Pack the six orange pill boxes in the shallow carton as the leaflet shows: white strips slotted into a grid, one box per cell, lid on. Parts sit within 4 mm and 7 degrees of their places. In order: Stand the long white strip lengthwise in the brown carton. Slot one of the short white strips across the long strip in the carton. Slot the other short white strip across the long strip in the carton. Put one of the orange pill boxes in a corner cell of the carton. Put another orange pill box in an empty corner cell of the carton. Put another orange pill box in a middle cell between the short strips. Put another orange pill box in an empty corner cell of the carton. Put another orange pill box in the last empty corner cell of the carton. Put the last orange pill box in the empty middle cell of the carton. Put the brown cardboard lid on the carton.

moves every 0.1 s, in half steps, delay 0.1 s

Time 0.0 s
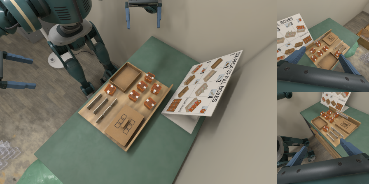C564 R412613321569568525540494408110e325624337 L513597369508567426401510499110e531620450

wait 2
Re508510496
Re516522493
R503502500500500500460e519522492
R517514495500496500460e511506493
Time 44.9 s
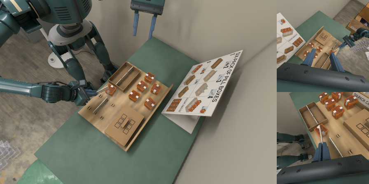C564 R461662327556576533552500414002e356612318 L510594352488577437402500519048e529602441

R529500534500536500500e511484496
R529500534500538500500
R528500535500538500500
R528500538502538501500
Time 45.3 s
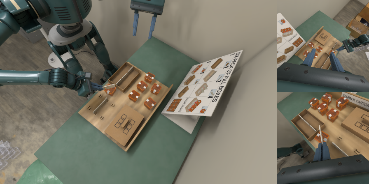C564 R467662335562576517526499404002e359609317 L510594352488577437402500518048e529602441

R528500535502538501500
R528500533500538500500
R528500533500538500500
R529500534500538500500
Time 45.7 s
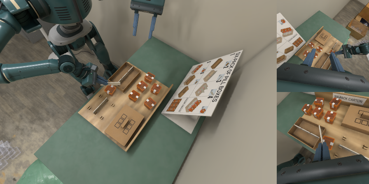C564 R473662342565576499499500400002e370611315 L510594352488577437402500518048e529602441

R529500534500538500500e572516499
R529500534500538500500e582514504
R529500534500538500500e585518509
R528502533498538499500e590514516
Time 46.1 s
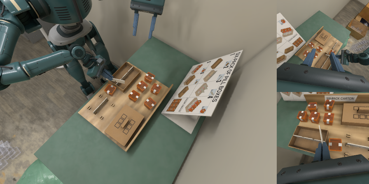C564 R479662350562576482471500404002e386615316 L510594352488577437402500518048e529602441

R526502531498536499500e588514522
R526502531500534500500
R521504528500530500500
R516508521498524499500
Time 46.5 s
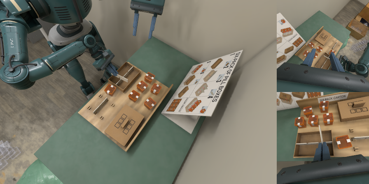C564 R485662357556576467448501415002e404618321 L510594352488577437402500518048e529602441

R510512513500514500500
R503514505
R500510500
R500504500
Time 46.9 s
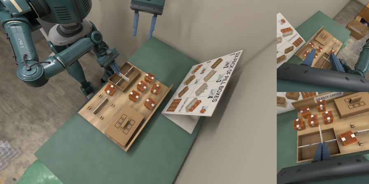C564 R487664359553576462440501420002e408620323 L510594352488577437402500518048e529602441

hold
hold
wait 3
R501502498503500505500
R501504498510500510500
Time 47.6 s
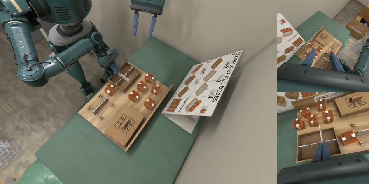C564 R487665359552576462440501420002e408620324 L510594352488577437402500518048e529602441

R503506500510500510500
R501510498507500508500
R500510500502500501500
R501508498498500496500
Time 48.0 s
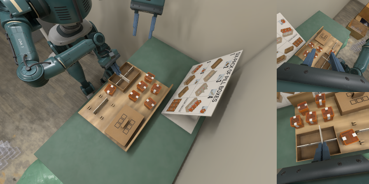C564 R487666359547581466440502420002e408620324 L510594352488577437402500518048e529602441

R500508500493500492500
R499508502492500488500
R497504503492500491500
hold
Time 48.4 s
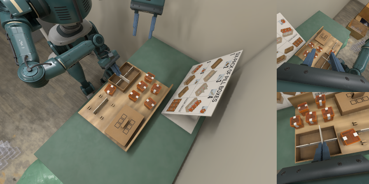C564 R487668359552577463440502420002e408622324 L510594352488577437402500518048e529602441

R500500500500500500500
hold
hold
hold
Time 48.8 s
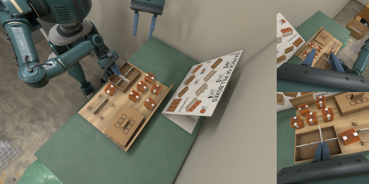C564 R487668359553576462440502420002e408622324 L510594352488577437402500519048e529602441

R500504500
R500508500498500499500
R500510500
R500510500
R500512500
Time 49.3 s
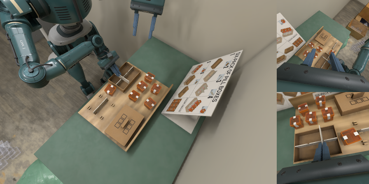C564 R487670359553576462440501420002e407623324 L510594352488577437402500518048e529602441

R500516500
R500518500e500504500
R500518500e500504500
R500514500e500502500
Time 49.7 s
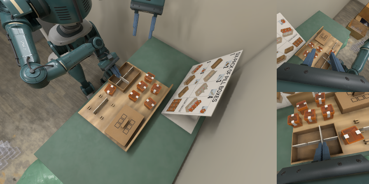C564 R487673359553576462440501420002e407625324 L510594352488577437402500518048e529602441

R500512500
hold
hold
hold
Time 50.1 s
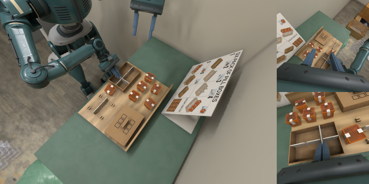C564 R487675359553575462440501420002e408625324 L510594352488577437402500519048e529602441

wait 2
R500502500500500500520
hold
R500502500
hold
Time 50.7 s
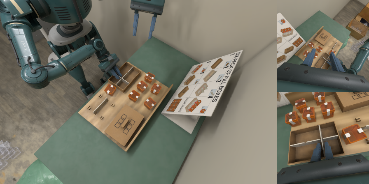C564 R487675359553576462440501420022e408625324 L510594352488577437402500518048e529602441

hold
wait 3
R495476503
R486454504500496500500
R481446492500486500500
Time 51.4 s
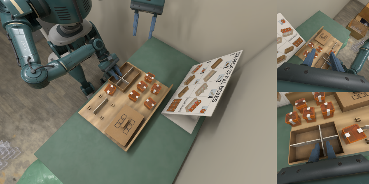C564 R486672359553575462441501420022e407623323 L510594352488577437402500518048e529602441

R475456477500474500500
R475474464501468498500
R479490460500464497500
R480496458498464499500
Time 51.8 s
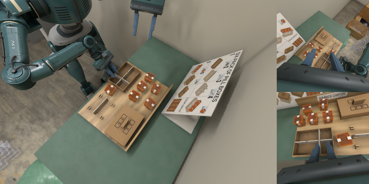C564 R481664354560575473457501410022e390617317 L510594352488577437402500519048e529602441

R478498457500464500500
R480500455501462498500e417470492
R480502455500462497500
R480500455500464497500
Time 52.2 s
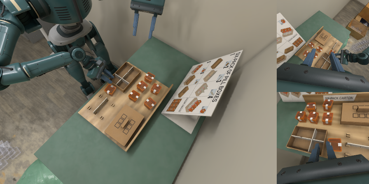C564 R477664345566574490484501401022e373611315 L510594352488577437402500519048e529602441

R478500457501464498500
R480498455500462497500
R480500455500462497500
R480500455500464497500
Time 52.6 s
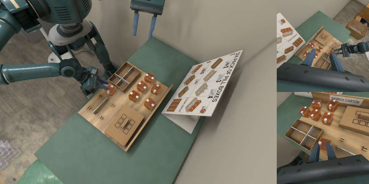C564 R472664335568573508511500401022e362607316 L510594352488577437402500519048e529602441

R480500455500464497500
R480500455498462499500
R480500458500462497500
R479500460501462498500
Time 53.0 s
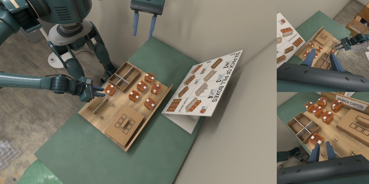C564 R468664326565573523534500406022e359608317 L510594352488577437402500518048e529602441

R480500458501462498500
R481500459501462498500
R480502458500462497500
R479502460500462497500
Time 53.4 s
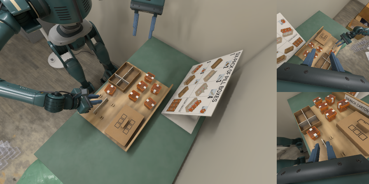C564 R463664316555571543561500421022e363613316 L510594352488577437402500518048e529602441

R480502464501466498500
R485504470500472500500e539500496
R490508477500478500500
R496512486498486499500
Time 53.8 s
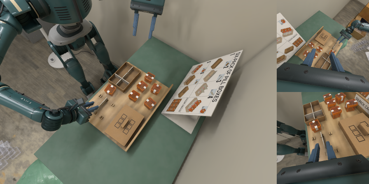C564 R460664309545570555578500437022e371614315 L510594352488577437402500518048e529602441

R500514497
R502510501
hold
hold
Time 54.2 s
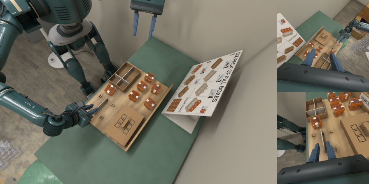C564 R459666308543570557581499441022e372615315 L510594352488577437402500518048e529602441

hold
hold
R503518505
R507536511
R509544515502498501500
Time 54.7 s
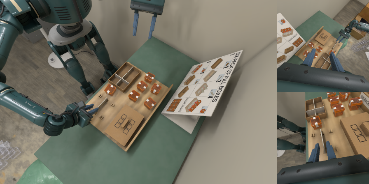C564 R460669309543570557580499441022e373617316 L510594352488577437402500519048e529602441

R507536511500500500478
R505524507500500500500
R502510501
hold
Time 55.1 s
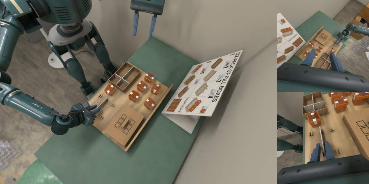C564 R461676311543570557581499441008e375619316 L510594352488577437402500519048e529602441

hold
hold
hold
hold
R500476500
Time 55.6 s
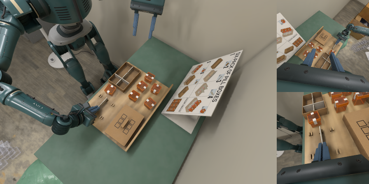C564 R461676311543570557581499441002e375619316 L510594352488577437402500519048e529602441

R502450504500502500500
R510434516500512500500
R519438531500524500500
R526458541500532500500
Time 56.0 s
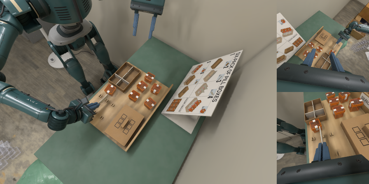C564 R463664314547571553575499434002e369614316 L510594352488577437402500519048e529602441

R526482547501534498500e469480501
R528496548503536500500
R529498547500538500500
R528498548500538500500
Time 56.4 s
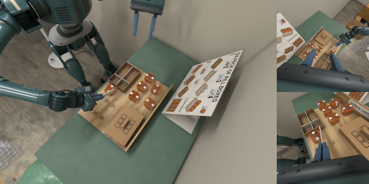C564 R469662324560571539555500416002e364610316 L510594352488577437402500519048e529602441

R526500547500538500500
R526500547502536501500
R528500548503536500500
R525500546501534498500
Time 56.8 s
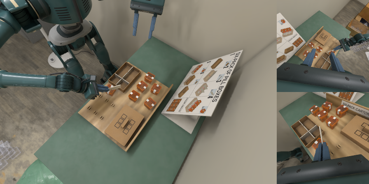C564 R475662334568570521530500405002e365605316 L510594352488577437402500519048e529602441

R524500547500532500500e529500495
R525500546502534501500
R528502545502538501500
R529500547500538500500
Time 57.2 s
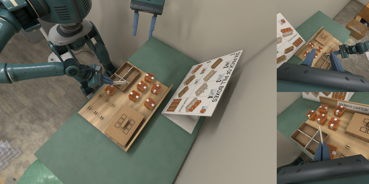C564 R480662345571571504506501400002e373607315 L510594352488577437402500518048e529602441

R529500547498538499500
R529500547498538499500
R529500547500538500500e593524516
R528498545500538500500e600508522
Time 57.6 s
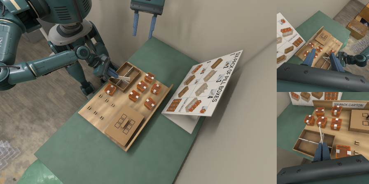C564 R487662355570570485478501403002e390614317 L510594352488577437402500518048e529602441

R526498547500538500500e601510530
R526500547500538500500e601512538
R526504544500536500500
R523506539498532499500
